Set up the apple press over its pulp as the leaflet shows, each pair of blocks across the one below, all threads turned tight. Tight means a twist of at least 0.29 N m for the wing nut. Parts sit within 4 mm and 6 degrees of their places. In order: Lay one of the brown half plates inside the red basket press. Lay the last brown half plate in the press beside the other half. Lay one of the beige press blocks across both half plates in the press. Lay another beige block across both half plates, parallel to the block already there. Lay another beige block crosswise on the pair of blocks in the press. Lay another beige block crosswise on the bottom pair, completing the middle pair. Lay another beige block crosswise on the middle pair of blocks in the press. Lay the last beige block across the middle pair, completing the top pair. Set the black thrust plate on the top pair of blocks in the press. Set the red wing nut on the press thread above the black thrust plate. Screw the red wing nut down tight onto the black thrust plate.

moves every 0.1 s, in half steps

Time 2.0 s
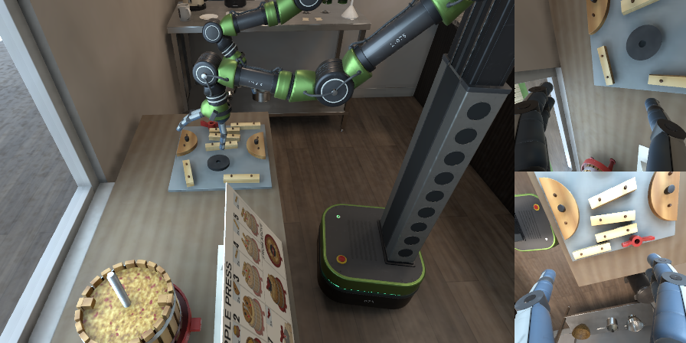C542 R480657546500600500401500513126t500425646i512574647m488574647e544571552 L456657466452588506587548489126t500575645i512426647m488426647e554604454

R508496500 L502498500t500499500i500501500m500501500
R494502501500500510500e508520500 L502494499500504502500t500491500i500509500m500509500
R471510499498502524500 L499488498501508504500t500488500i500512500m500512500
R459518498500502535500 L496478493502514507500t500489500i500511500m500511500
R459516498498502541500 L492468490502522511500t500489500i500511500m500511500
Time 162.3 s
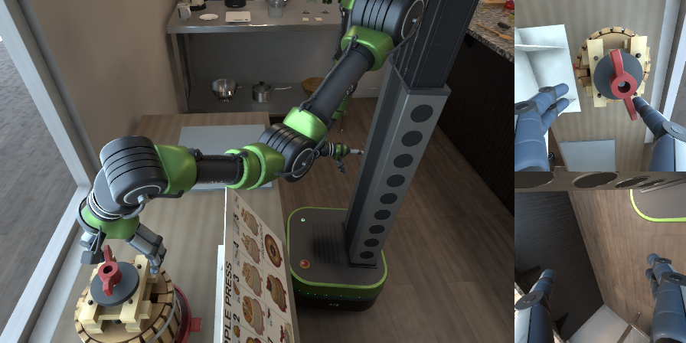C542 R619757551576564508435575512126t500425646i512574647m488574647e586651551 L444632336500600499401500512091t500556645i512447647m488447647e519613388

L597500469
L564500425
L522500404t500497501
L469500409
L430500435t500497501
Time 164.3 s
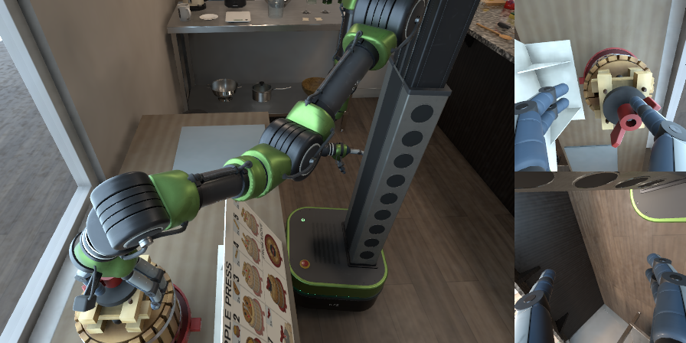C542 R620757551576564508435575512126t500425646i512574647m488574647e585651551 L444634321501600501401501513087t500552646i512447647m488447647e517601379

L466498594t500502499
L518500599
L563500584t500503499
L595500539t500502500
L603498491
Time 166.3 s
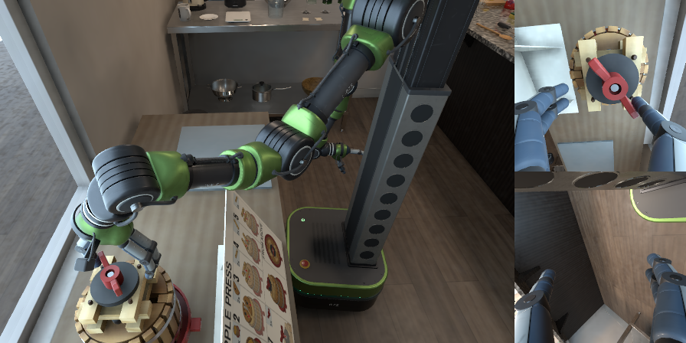C542 R620757551576564508435575512126t500425646i512574647m488574647e585651551 L439635335500600500401500512091t500555646i512447647m488447647e516610387

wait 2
L503496503t500499500
L507496506
L510496509
L513496512t500498501
L513496512
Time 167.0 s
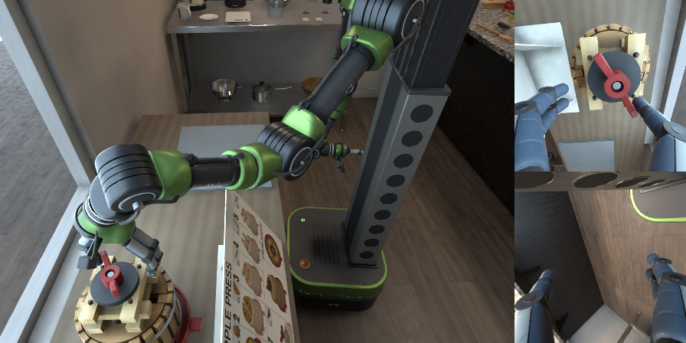C542 R619757551576564508435575512126t500425646i512574647m488574647e585651551 L440635336500600500401500512091t500555645i512447647m488447647e517611388

L513496512
L514498510t500498500
L516498511
L516498509
L516496509
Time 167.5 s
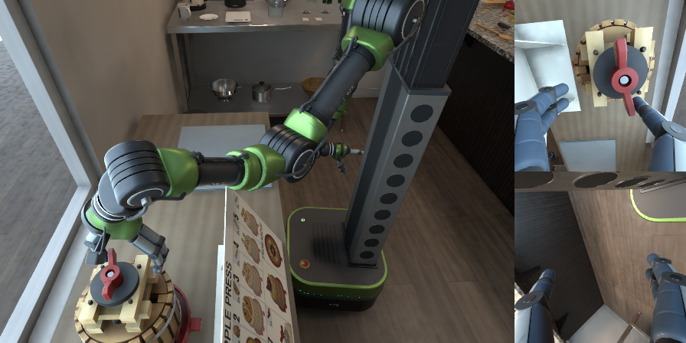C542 R620757551576564508435575512126t500425646i512574647m488574647e585651551 L442635337500600500401500512090t500554646i512447647m488447647e518613389

L516496509
L517498507
L519498508
L519496506
L519496506t500496500
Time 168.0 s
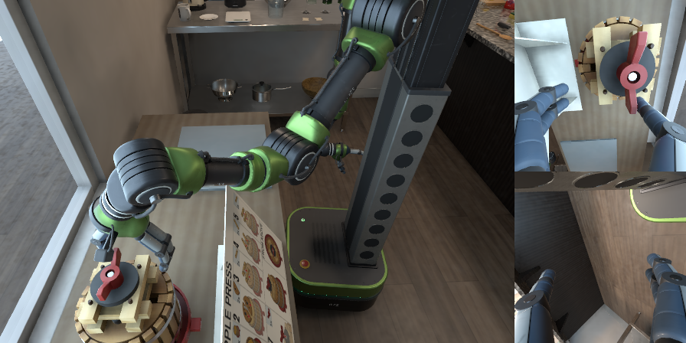C542 R619757551576564508435575512126t500425646i512574647m488574647e585651551 L445635338500600500401500512092t500556645i512447647m488447647e520616390

L519496506t500495501
L520498504
L520498502t500493501
L522498502t500492501
L523498501t500490501
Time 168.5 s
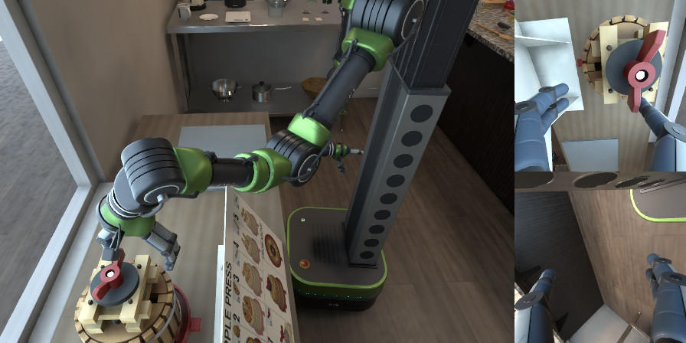C542 R619757551576564508435575512126t500425646i512574647m488574647e586651551 L447635339500600500401500512095t500559645i512447647m488447647e521617390

L523498501t500489501
L523498499t500487501
L526496497t500486501
L503496505500500500500t500484502
Lt500482502
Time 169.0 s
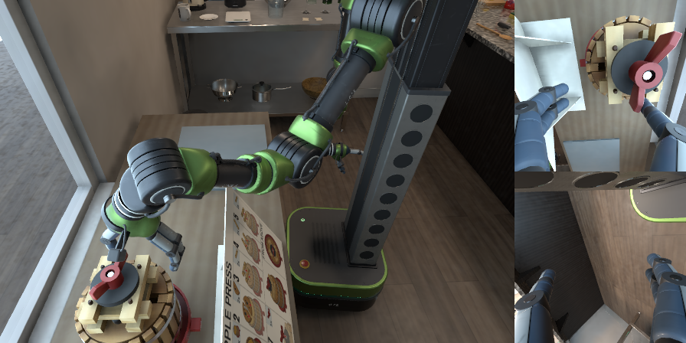C542 R619757551576564508435575512126t500425646i512574647m488574647e586651551 L449635339500600500401500512097t500561644i512447647m488447647e522618390

Lt500481502
Lt500483501
Lt500483501
hold
L508494502498502499500t500484500
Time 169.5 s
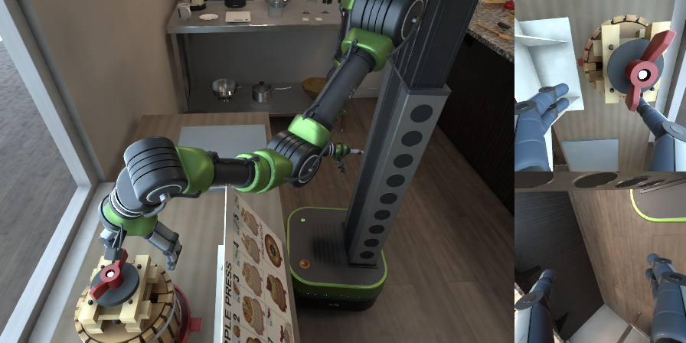C542 R619757551576564508435575512126t500425646i512574647m488574647e586651551 L448635339500600500401500512091t500555646i512447647m488447647e522618391

L498488501t500484500
L489476501
L490456499
L501438502
L521430515t500492500
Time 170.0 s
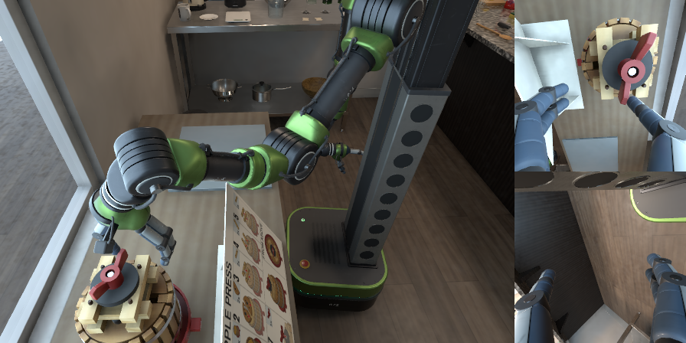C542 R620757551576564508435575512126t500425646i512574647m488574647e586651551 L446630339500600500401500513082t500546646i512447647m488447647e519615389

L543428530t500496500
L567436554t500509500
L586444570499500502500t500512500
L596450577498498506500t500511500
L591458571497498510500
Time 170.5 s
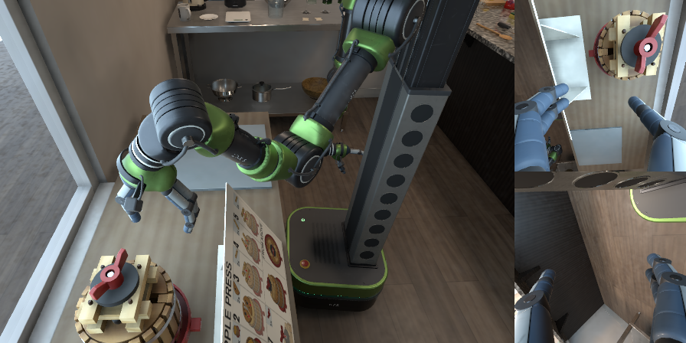C542 R620757551576564508435575512126t500425646i512574647m488574647e585651551 L459617349498600498401498512087t500551646i512447647m488447647e523620392

L576468558498496512500
L554478541498496512500
L532486524
hold
hold
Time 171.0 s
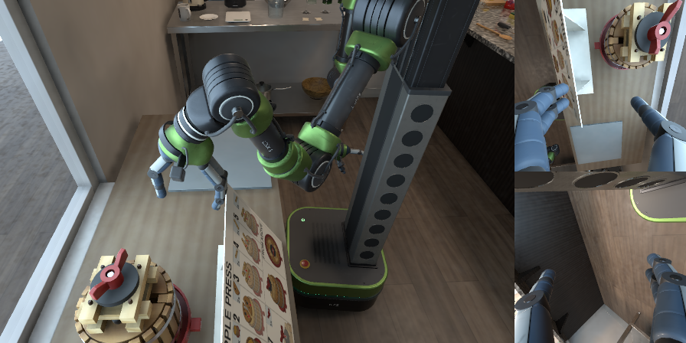C542 R620757551576564508435575512126t500425646i512574647m488574647e585651551 L469613357491600497401491510089t500554646i512447647m488447647e529627395

hold
hold
L503498503499500502500
hold
hold
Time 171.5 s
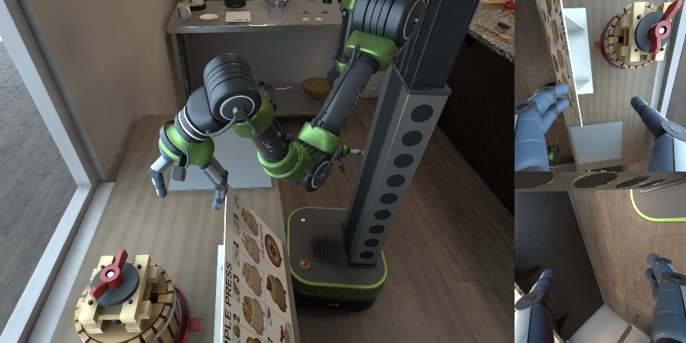C542 R620757551576564508435575512126t500425646i512574647m488574647e585651551 L470613357491600497401491510089t500554646i512447647m488447647e529627395

L502498501
hold
hold
hold
hold
hold
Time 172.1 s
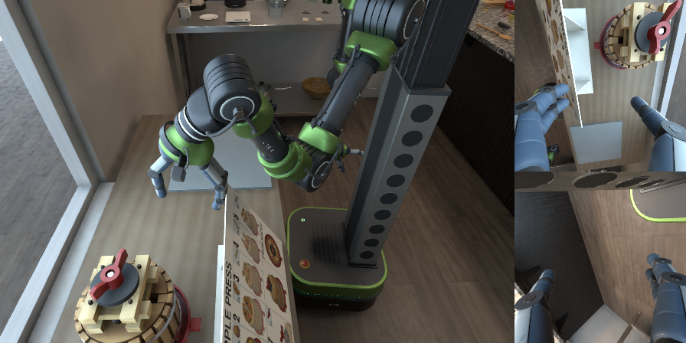C542 R620757551576564508435575512126t500425646i512574647m488574647e585651551 L469613357491599497401491510089t500554646i512447647m488447647e529627395

hold
hold
